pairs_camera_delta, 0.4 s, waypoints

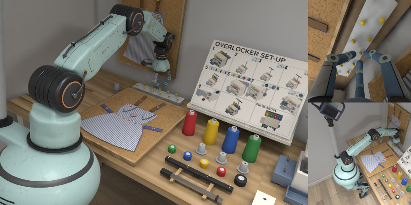R 28 -99 1455, -5 83 55, 53 -44 72, 21, tips 0 -18 146, 16 9 146, -15 9 146. Base. Camera 668, 9 -87 -49

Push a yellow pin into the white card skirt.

position x=+2 y=-1 z=+4 rotation rx=+0.1 ry=+0.1 rz=+0.0 grip=-1 thumb thumb_x=+0 thumb_y=+0 thumb_z=+0 index index_x=+0 index_y=+0 index_z=+0 middle middle_x=+0 middle_y=+0 middle_z=+0 | base forward=+0 left=+0 turn_left=+0.0
